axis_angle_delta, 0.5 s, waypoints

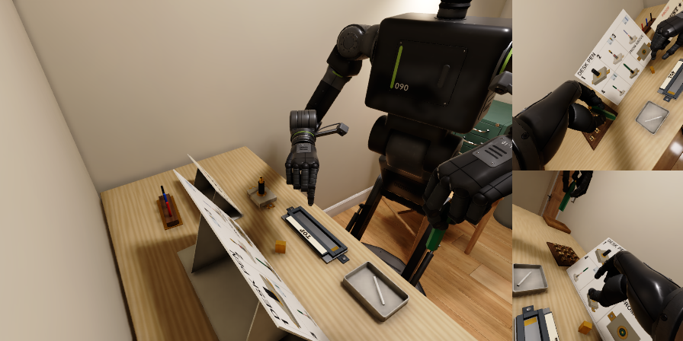R 429 -50 185, 36 40 -84, 70 48 53, 12, tips 15 28 124, 15 66 126, 7 44 74, -10 40 66, -21 39 59. L 463 213 325, 0 0 -100, -81 59 0, 6, tips 16 -35 124, 23 -57 125, 6 -55 125, -11 -43 56, -22 -42 51. Base. Camera 874 251 633, -55 -61 -57, -73 69 -3

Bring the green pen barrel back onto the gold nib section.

right position: 5.4 -18.7 0.0; rotation: -0.24 0.53 -0.81 22.4; gripper: 1.2; thumb: 0.0 0.0 0.0; index: 0.0 0.0 -0.1; middle: 0.0 0.0 -0.1; ring: 0.0 0.0 0.0; little: 0.0 0.0 -0.1
left position: 0.0 -0.1 0.0; rotation: 0.76 0.64 0.10 0.1; gripper: 0.0; thumb: 0.2 -1.3 -0.5; index: -0.2 1.0 -0.4; middle: 0.0 0.3 -0.1; ring: 0.0 0.0 0.0; little: 0.1 0.1 0.1
base: 0.0 0.0 0.0
